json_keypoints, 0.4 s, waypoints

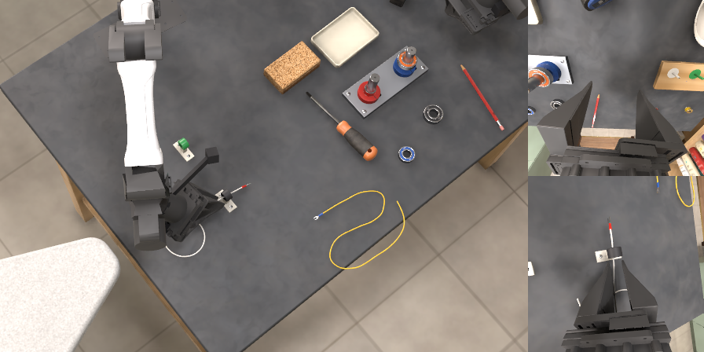R 499 -368 38, 29 53 -79, 91 11 41, 20. L 397 296 106, -1 0 -100, 2 100 0, 75. Camera 966 -683 1693, -26 24 -93, 52 85 7
{"right": {"points": [463.5, -432.2, 133.1, 480.5, -370.6, 29.5, 516.7, -366.1, 45.9]}, "left": {"points": [397.3, 296.7, 225.9, 397.4, 343.7, 105.7, 396.0, 248.7, 106.1]}}

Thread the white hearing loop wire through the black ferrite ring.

{"right": {"points": [473.3, -466.6, 126.9, 489.9, -405.1, 23.3, 526.1, -400.3, 39.6]}}
